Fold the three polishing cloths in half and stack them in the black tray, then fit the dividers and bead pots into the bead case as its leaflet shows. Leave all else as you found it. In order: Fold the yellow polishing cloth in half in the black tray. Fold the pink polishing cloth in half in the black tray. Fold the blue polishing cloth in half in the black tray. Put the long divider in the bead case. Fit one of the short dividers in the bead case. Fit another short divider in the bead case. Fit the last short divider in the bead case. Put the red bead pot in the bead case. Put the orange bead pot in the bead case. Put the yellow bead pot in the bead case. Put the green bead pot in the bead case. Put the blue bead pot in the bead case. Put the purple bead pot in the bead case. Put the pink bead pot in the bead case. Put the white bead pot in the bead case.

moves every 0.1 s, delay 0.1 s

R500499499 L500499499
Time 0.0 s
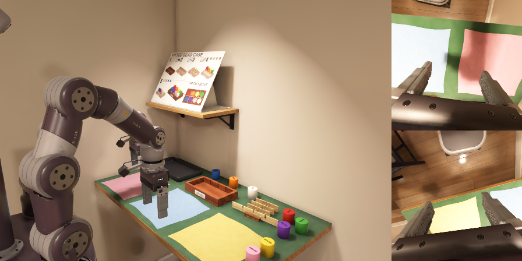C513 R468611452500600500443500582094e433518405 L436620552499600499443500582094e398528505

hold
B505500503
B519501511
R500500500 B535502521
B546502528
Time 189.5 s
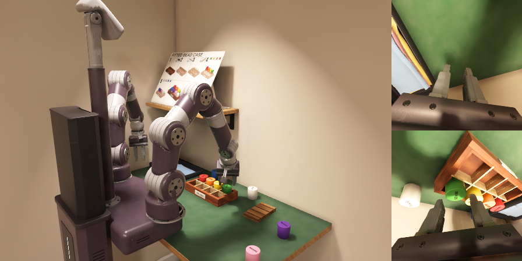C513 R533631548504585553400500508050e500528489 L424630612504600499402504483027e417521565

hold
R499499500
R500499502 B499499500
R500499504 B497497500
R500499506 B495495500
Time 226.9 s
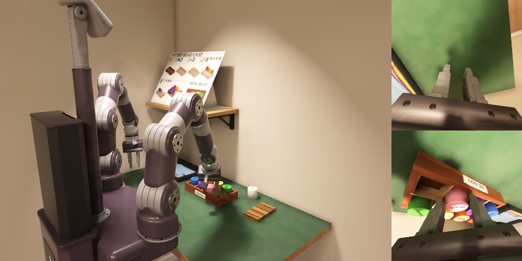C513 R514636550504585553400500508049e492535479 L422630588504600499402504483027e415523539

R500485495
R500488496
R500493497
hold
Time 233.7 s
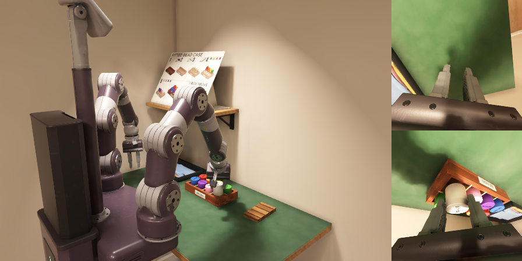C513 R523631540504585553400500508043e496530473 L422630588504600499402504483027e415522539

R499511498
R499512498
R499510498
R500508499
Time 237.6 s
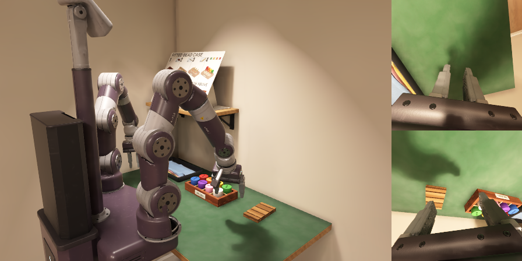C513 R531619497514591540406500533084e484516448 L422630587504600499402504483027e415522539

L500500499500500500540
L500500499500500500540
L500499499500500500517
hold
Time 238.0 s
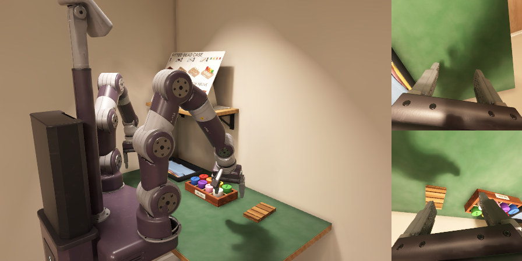C513 R531619497514591540406500533084e484516448 L422630587504600499402504483072e415522539

hold
hold
hold
hold
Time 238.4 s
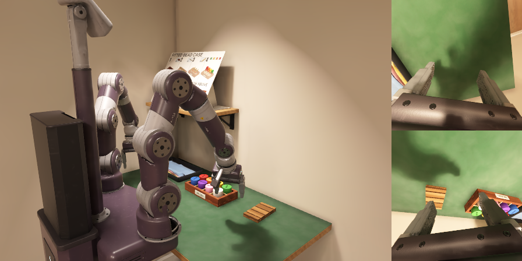C513 R531619497514591540406500533084e484516448 L422630587504600499402504483084e415522539

hold
hold
hold
hold
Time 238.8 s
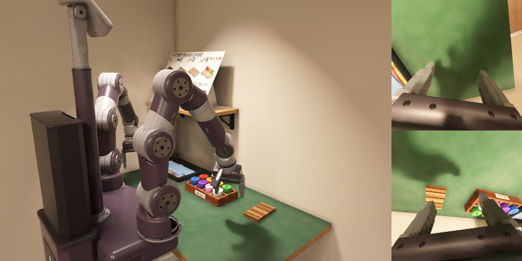C513 R531619497514591540406500533084e484516448 L422630587504600499402504483084e415522539

done
